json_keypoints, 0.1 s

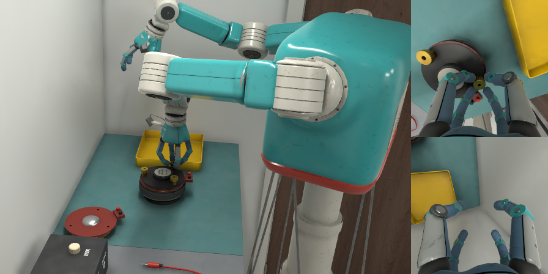R 646 -119 299, 41 11 -91, 83 -45 32, 70, tips 0 -42 124, 41 0 123, 0 42 123, -42 0 123. L 438 -6 89, -1 0 -100, 67 -74 0, 25, tips 0 20 122, 19 0 121, 0 -19 121, -19 0 121. Base. Camera -169 1129 801, 37 -82 -44, -90 -44 7
{"right": {"points": [597.0, -132.9, 408.3, 608.2, -99.2, 285.2, 683.1, -139.8, 313.7], "thumb": [0.0, -41.7, 123.6], "index": [41.5, 0.0, 123.2], "middle": [0.0, 41.5, 123.2], "ring": [-41.5, 0.0, 123.2]}, "left": {"points": [438.6, -5.6, 208.8, 453.0, -22.9, 88.8, 422.8, 10.6, 88.8], "thumb": [0.0, 19.9, 121.8], "index": [18.5, 0.0, 121.2], "middle": [0.0, -18.5, 121.2], "ring": [-18.6, 0.0, 121.2]}, "base": [0.0, 0.0, 0.000]}

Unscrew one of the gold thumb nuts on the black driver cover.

{"right": {"points": [597.1, -132.7, 408.3, 608.3, -99.1, 285.2, 683.1, -139.5, 313.6], "index": [41.9, 0.0, 122.5], "middle": [0.0, 41.9, 122.5], "ring": [-41.9, 0.0, 122.5]}, "left": {"points": [438.1, -5.5, 207.4, 452.7, -22.9, 87.4, 422.3, 10.8, 87.4], "thumb": [0.0, 21.9, 122.7], "index": [20.5, 0.0, 122.2], "middle": [0.0, -20.5, 122.2], "ring": [-20.6, 0.0, 122.2]}, "base": [0.0, 0.0, -0.001]}
